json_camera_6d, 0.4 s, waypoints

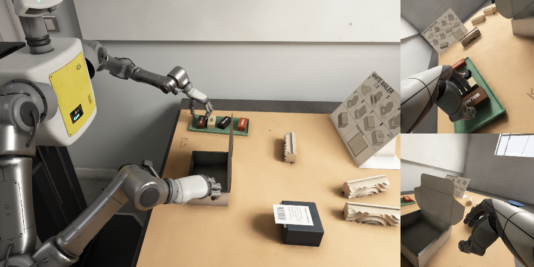R 3 178 862, 20 43 88, 95 -30 -7, 43, tips 14 22 134, 25 80 136, 7 80 135, -11 81 131. L -1 -90 1451, 2 83 56, -98 -8 15, 43, tips 14 -21 134, 25 -81 136, 7 -80 135, -11 -81 131. Base. Camera 805, -2 -83 -56
{"right": {"position": [0.003, 0.178, 0.862], "rotation": [-0.232, -0.852, 0.469, 0.951, -0.300, -0.074], "gripper": 0.043, "thumb": [0.014, 0.022, 0.134], "index": [0.025, 0.080, 0.136], "middle": [0.007, 0.080, 0.135], "ring": [-0.011, 0.081, 0.131]}, "left": {"position": [-0.001, -0.090, 1.451], "rotation": [-0.174, 0.559, -0.811, -0.985, -0.081, 0.155], "gripper": 0.043, "thumb": [0.014, -0.021, 0.134], "index": [0.025, -0.081, 0.136], "middle": [0.007, -0.080, 0.135], "ring": [-0.011, -0.081, 0.131]}, "base": [0.000, 0.000, 0.000]}

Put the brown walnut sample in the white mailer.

{"right": {"position": [0.003, 0.178, 0.861], "rotation": [-0.232, -0.852, 0.469, 0.951, -0.300, -0.074], "gripper": 0.043, "thumb": [0.014, 0.021, 0.134], "index": [0.025, 0.081, 0.136], "middle": [0.007, 0.080, 0.136], "ring": [-0.011, 0.080, 0.131]}, "left": {"position": [-0.010, -0.069, 1.466], "rotation": [-0.173, 0.559, -0.811, -0.985, -0.080, 0.155], "gripper": 0.044, "thumb": [0.013, -0.021, 0.134], "index": [0.025, -0.081, 0.135], "middle": [0.007, -0.080, 0.135], "ring": [-0.011, -0.081, 0.131]}, "base": [0.000, 0.000, 0.000]}
